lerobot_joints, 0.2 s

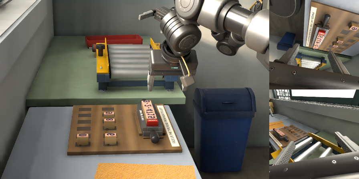R joints 15 52 15 127 -55 4 -120, 514 -301 220, 67 73 -13, 73 -62 30, 110. L joints 101 65 -86 117 -68 26 70, 469 282 162, 8 -57 -82, 99 14 0, 80. Torso joints 583. Base. Camera 515 1311 512, 4 -94 -33, -100 -5 2
{"right_j1.pos": 15.2, "right_j2.pos": 52.1, "right_j3.pos": 15.0, "right_j4.pos": 126.8, "right_j5.pos": -55.3, "right_j6.pos": 3.7, "right_j7.pos": -119.8, "right_grip.pos": 100, "left_j1.pos": 101.2, "left_j2.pos": 64.6, "left_j3.pos": -85.7, "left_j4.pos": 116.5, "left_j5.pos": -67.5, "left_j6.pos": 26.2, "left_j7.pos": 69.8, "left_grip.pos": 73, "t1.pos": 582.7, "forward.pos": 0.0, "left.pos": 0.0, "turn_left.pos": 0.0}

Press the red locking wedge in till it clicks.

{"right_j1.pos": 15.2, "right_j2.pos": 52.1, "right_j3.pos": 15.0, "right_j4.pos": 126.8, "right_j5.pos": -55.3, "right_j6.pos": 3.6, "right_j7.pos": -119.8, "right_grip.pos": 100, "left_j1.pos": 101.8, "left_j2.pos": 64.8, "left_j3.pos": -85.4, "left_j4.pos": 116.5, "left_j5.pos": -68.3, "left_j6.pos": 27.0, "left_j7.pos": 69.9, "left_grip.pos": 73, "t1.pos": 582.7, "forward.pos": 0.0, "left.pos": 0.0, "turn_left.pos": 0.0}
